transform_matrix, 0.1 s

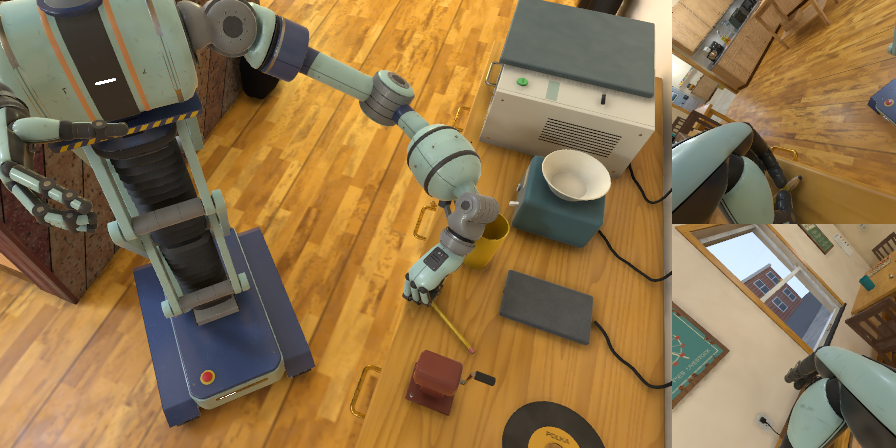R 440 -5 1373, 44 89 -15, 90 -44 0, 96, tips 15 -12 123, 21 106 124, 4 106 125, -13 107 122. L 544 433 898, 24 4 -97, -15 99 0, 0, tips 18 -36 106, 19 -54 108, 7 -44 67, -10 -40 59. Camera 862 89 1762, -53 24 -82, 40 92 1
right matrix: 0.065 0.897 0.436 0.440 0.138 -0.441 0.887 -0.005 0.988 0.002 -0.153 1.373; gripper: 0.096; thumb: 0.015 -0.012 0.123; index: 0.021 0.106 0.124; middle: 0.004 0.106 0.125; ring: -0.013 0.107 0.122
left matrix: -0.960 -0.147 0.239 0.544 -0.143 0.989 0.036 0.433 -0.241 0.000 -0.970 0.898; gripper: 0.000; thumb: 0.018 -0.036 0.106; index: 0.019 -0.054 0.108; middle: 0.007 -0.044 0.067; ring: -0.010 -0.040 0.059

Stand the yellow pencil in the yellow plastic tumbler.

right matrix: 0.065 0.898 0.436 0.441 0.138 -0.441 0.887 -0.004 0.988 0.002 -0.153 1.372
left matrix: -0.960 -0.149 0.238 0.543 -0.144 0.989 0.038 0.434 -0.241 0.002 -0.971 0.903; thumb: 0.018 -0.039 0.104; index: 0.020 -0.050 0.106; middle: 0.007 -0.044 0.065; ring: -0.010 -0.041 0.059
